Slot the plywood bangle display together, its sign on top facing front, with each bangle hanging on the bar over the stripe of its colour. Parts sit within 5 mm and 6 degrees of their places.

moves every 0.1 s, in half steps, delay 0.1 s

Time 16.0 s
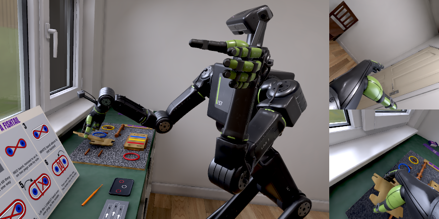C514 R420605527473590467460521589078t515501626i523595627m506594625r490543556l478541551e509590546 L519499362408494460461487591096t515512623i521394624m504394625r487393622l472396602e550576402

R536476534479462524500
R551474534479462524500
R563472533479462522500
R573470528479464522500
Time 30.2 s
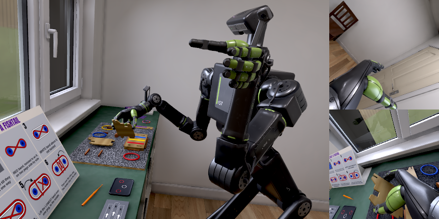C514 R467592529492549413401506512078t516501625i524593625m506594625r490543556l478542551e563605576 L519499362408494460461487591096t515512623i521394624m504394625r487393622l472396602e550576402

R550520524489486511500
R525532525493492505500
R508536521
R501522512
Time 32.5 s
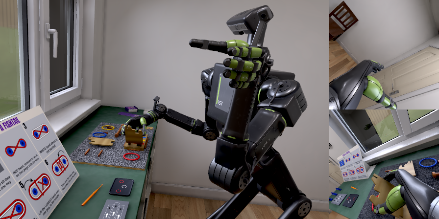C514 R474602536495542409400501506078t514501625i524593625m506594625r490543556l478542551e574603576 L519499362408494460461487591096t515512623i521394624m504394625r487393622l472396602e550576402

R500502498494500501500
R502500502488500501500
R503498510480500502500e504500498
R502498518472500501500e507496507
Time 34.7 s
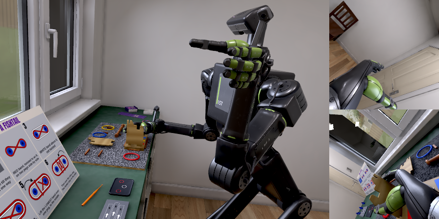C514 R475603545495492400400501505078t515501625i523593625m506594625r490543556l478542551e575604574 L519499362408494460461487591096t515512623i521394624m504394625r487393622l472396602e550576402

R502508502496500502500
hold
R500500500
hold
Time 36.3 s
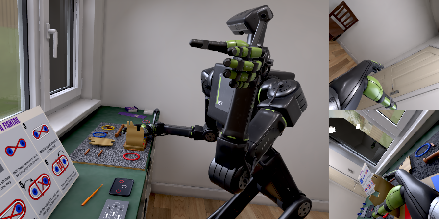C514 R475604547495490401400501505096t515491624i523603625m506603626r490540563l478539556e574604574 L519499362408494460461487591096t515512623i521394624m504394625r487393622l472396602e550576402

R501466540r500500502l500500502
R503454545r500500501
R503444545l501500502
R502444536
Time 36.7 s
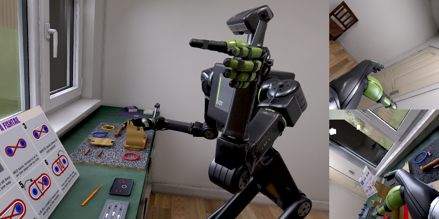C514 R475597555495490401400501505096t515491624i523603625m506603626r490540566l478539558e574602579 L519499362408494460461487591096t515512623i521394624m504394625r487393622l472396602e550576402

R501454524
R501470512
R500486504
hold
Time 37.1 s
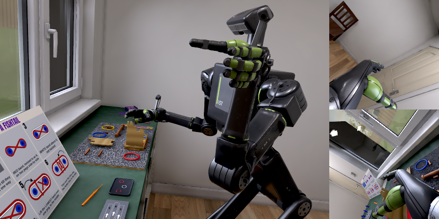C514 R476587561495490401400501505096t515491624i523603625m506603626r490540566l479539559e574600584 L519499362408494460461487591096t515512623i521394624m504394625r487393622l472396602e550576402

hold
hold
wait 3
R501508512502510498500t500499500
R501518526505522494500
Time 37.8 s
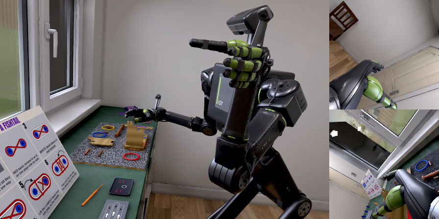C514 R475587561495490401400501505096t515491624i523603625m506603626r490540566l479539559e574600584 L519499362408494460461487591096t515512623i521394624m504394625r487393622l472396602e550576402

R500528538505536492500
R497532544507546491500
R491530545507550489500e549496477
R481524540508550487500e546484499
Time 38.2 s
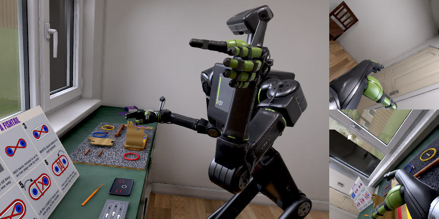C514 R474593569470495405405505530096t515490624i523603625m506603626r490540566l479539559e582600579 L519499362408494460461487591096t515512623i521394624m504394625r487393622l472396602e550576402

R472518531508548485500e536478516
R465508524506544483500e520482518
R464498516504536484500e505486525
R467492506503528488500e493490525
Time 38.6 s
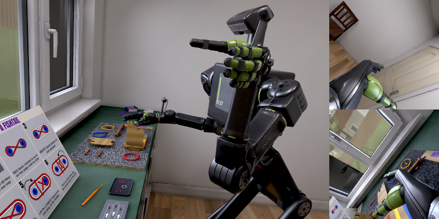C514 R466598577436506423424514564096t515490624i523603625m506603626r490540566l479539559e589596582 L519499362408494460461487591096t515512623i521394624m504394625r487393622l472396602e550576402

R468488500503522490500e481512494
R462484500503522488500e455546439
R446480496502528482500e417568394
R433474490503532476500e386562385
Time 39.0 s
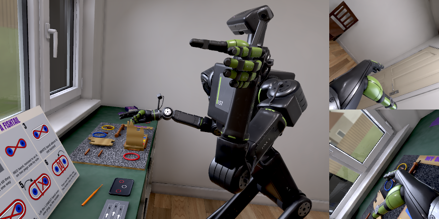C514 R458596578425514435438519576096t515490624i523603625m506603626r490540566l479539559e579604572 L519499363408494460461487591096t515512623i521394624m504394625r487393622l472396602e550576402

R421466485503532470500e366538417
R414462478504532466500e356512460
R411458472506530464500e342492472
R411458466506526462500e337474468
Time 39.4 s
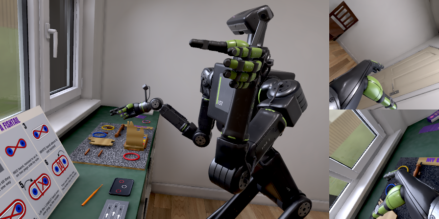C514 R439589574417532454462529588096t515490624i523603625m506603626r490540566l479539559e548608559 L519499362408494460461487591096t515512623i521394624m504394625r487393622l472396602e550576402

R416464460507520458500
R425474455507516455500
R439488453510512451500
R459502455512508451500
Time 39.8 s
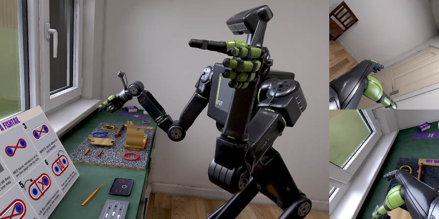C514 R422584565427560468485533593096t515490624i523603625m506603626r490540566l479539559e517596552 L519499362408494460461487591096t515512623i521394624m504394625r487393622l472396602e550576402

R478520461513504453500
R492534465515502455500
R506548466519500456500
R520562466521498454500
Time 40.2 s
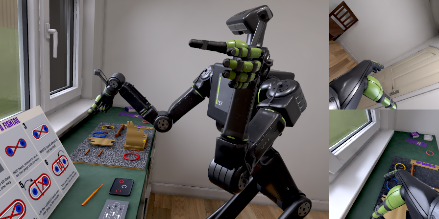C514 R418590557451585478499525597096t515490624i523603625m506603626r490540566l479539559e506587547 L519499362408494460461487591096t515512623i521394624m504394625r487393622l472396602e550576402

R528572469523496454500
R533578472527496457500e497496488
R533566478524496466500e498498496
R524546487515498477500e498498500
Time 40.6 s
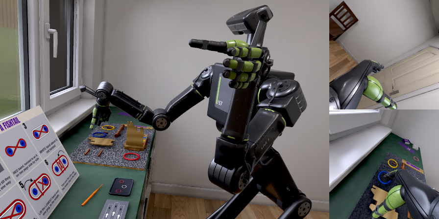C514 R425607551482598495501505600096t515490624i523603625m506603626r490540566l479539559e505586545 L519499362408494460461486591096t515512623i521394624m504394625r487393622l472396602e550576402

R515526494508498487500
hold
hold
R500500500
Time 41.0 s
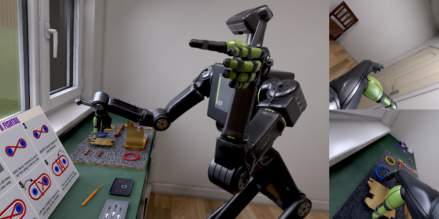C514 R428612550491600500501500600096t515490624i523603625m506603626r490540566l479539559e505586544 L519499362408494460461487591096t515512623i521394624m504394625r487393622l472396602e550576402

R498514498
R498526496498502500500
R498528498
R500524500
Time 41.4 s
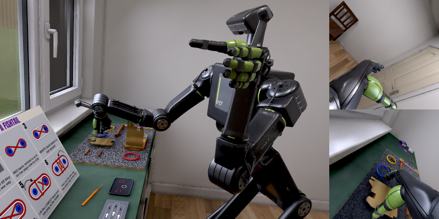C514 R428616549491600499501501600096t515490624i523603625m506603626r490540566l479539559e505586543 L519499362408494460461487591096t515512623i521394624m504394625r487393622l472396602e550576402

R502522500
R502518500
R502510502
hold
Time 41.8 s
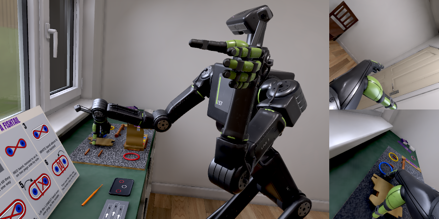C514 R427621549491600499502501600096t515490624i523603625m506603626r490540566l479539559e506587543 L519499362408494460461487591096t515512623i521394624m504394625r487393622l472396602e550576402

hold
Rt500507501i500496500m500495500
Rt500513501i500490500m500489500
Ri501489500m500489500
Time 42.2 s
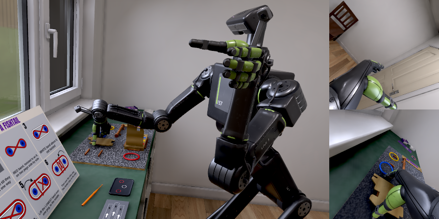C514 R427621549491600499502501600091t515493624i523599626m506600626r490540566l479539559e506587543 L519499362408494460461487591096t515512623i521394624m504394625r487393622l472396602e550576402

Rt500502501i500501500m501500500
Rt501514502i500496502m500495500r500501498l500500498
Rt501529500i499488502m500488499r500500497
R502496500t501534499i499483502m499483499l501500497
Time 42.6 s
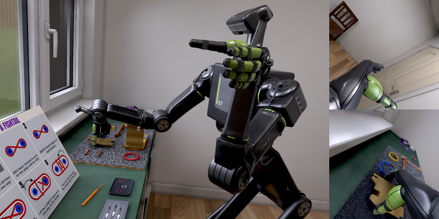C514 R427621549491600499502501600080t515501626i524596626m506596626r490541565l479539558e506587543 L519499362408494460461487591096t515512623i521394624m504394625r487393622l472396602e550576402

R502486500t501533498i499482501m500482499r500500497
R502474500m500481499r500500497l501501498
R500464500r500500497l500500498
R500458500r500500497l500500498
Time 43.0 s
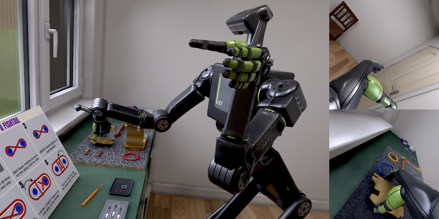C514 R428618549491600499501501600078t515502626i523594626m506595626r490540561l479540555e505586543 L519499362408494460461487591096t515512623i521394624m504394625r487393622l472396602e550576402

R500458500
R502464502m499483499r500501497l500501498
R502478502
hold
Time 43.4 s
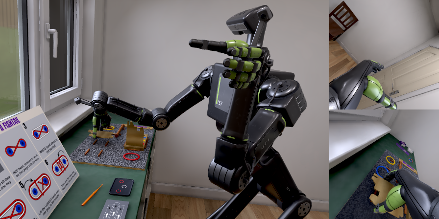C514 R427610549491600499502501600078t515501626i523594626m506595626r491541558l479540553e503584543 L519499362408494460461487591096t515512623i521394624m504394625r487393622l472396602e550576402

Rr499501499l500501499
hold
hold
Rr500501499l500501499
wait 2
R504498502
hold
